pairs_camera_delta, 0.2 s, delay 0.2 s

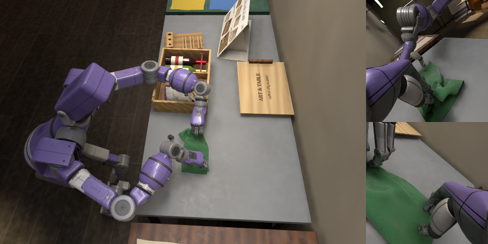R 62 202 1295, 6 56 83, 100 -9 -1, 30, tips 15 24 124, 21 69 126, 4 69 125, -12 70 122. L 60 51 1366, 0 75 66, 19 -65 74, 0, tips 15 -37 126, 22 -51 126, 4 -51 126, -13 -47 122. Base. Camera 1202, -4 -56 -83

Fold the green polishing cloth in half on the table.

R: position x=+0 y=+1 z=+1 grip=+1 thumb thumb_x=+1 thumb_y=-1 thumb_z=+0 index index_x=+0 index_y=+0 index_z=+0 ring ring_x=+0 ring_y=+0 ring_z=+0 | L: position x=+7 y=-14 z=-1 rotation rx=+4.7 ry=-2.0 rz=-3.5 thumb thumb_x=+2 thumb_y=-23 thumb_z=-9 index index_x=-2 index_y=+12 index_z=-5 middle middle_x=+1 middle_y=+7 middle_z=-3 ring ring_x=+0 ring_y=+0 ring_z=+0
